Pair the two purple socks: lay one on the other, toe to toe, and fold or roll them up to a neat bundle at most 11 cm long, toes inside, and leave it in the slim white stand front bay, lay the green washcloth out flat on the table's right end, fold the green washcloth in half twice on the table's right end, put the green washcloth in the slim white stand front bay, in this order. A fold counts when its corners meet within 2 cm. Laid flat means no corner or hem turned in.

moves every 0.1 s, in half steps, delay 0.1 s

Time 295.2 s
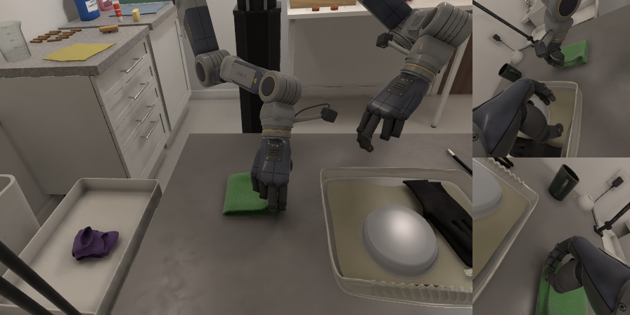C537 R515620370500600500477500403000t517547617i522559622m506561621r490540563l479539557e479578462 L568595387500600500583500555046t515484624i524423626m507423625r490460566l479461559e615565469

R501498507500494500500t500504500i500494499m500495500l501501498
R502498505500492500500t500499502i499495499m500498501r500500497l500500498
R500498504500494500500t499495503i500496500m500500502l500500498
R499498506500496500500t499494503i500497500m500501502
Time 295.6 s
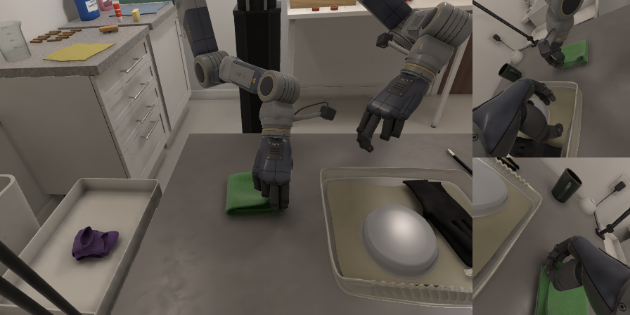C537 R516620371500600499481499402000t517548618i523559624m506556622r490540560l479540554e478579463 L568595387500600500583500555046t515484624i524423626m507423625r490460566l479461559e615565469

R498498504500496500500t499492504i500501501m501504502r500500501l500500501
R497498501t499488504i500505501m501506502r500500503l500499504
R498490499t499479504i501514502m501514502r500499504l500499503
R496482498500498500500t499488502i501506501m500506501r500499503
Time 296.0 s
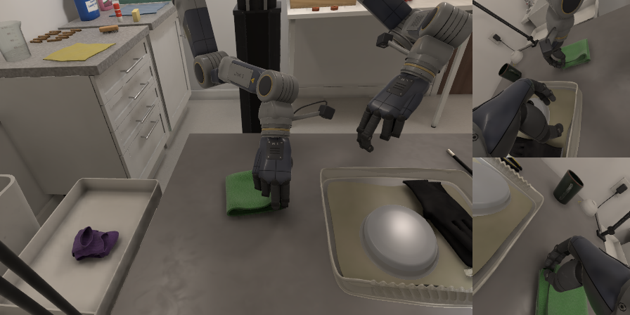C537 R516619371500600499483499401009t516537623i523561624m506561624r490540561l479539556e477579464 L568595387500600500583500555046t515484624i524423626m507423625r490460566l479461559e615565469

R488470505500496500500t499485501i501511501m500511501r500500502l500500502
R478458516500494500500t500484500i500515500m500514500r500500502
R462456534500490500500t500479500i500521500m500521500
R449460546501488498500r500500502l501500502
